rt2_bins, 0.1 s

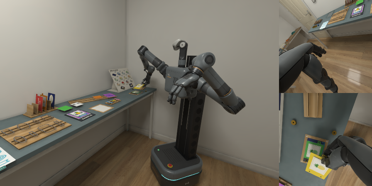R 211 -518 909, 84 24 -48, -45 -18 -88, 0, tips 17 41 123, 24 53 125, 6 52 124, -14 43 56. L 386 468 1045, 0 0 -100, -100 0 0, 96, tips 17 13 122, 29 -106 123, 6 -107 125, -18 -107 121. Base. Camera 814 1023 1257, -34 -90 -27, -94 34 3

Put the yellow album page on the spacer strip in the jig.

0 116 128 122 129 120 134 255 128 128 128 128 128 128 128 128 128 128 128 128 128 128 128 128 128 128 0 128 128 128 128 128 128 128 128 128 128 128 128 128 128 128
